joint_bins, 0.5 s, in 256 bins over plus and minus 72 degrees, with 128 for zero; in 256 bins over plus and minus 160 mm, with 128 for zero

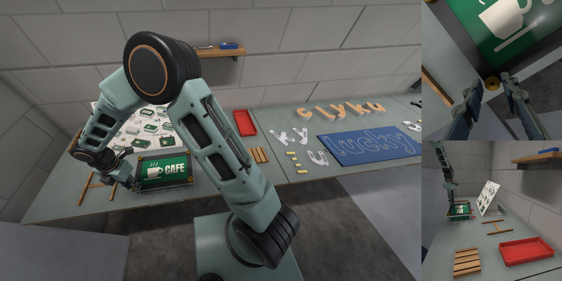R joints -34 41 33 102 -29 47 100, 282 428 89, -1 0 -100, -31 -95 1, 33. Torso joints 380. Base. Head -8 50. Camera -5 124 691, 63 -9 -77, -15 -99 0

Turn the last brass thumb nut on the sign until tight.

142 136 149 129 107 135 45 62 128 128 128 128 128 128
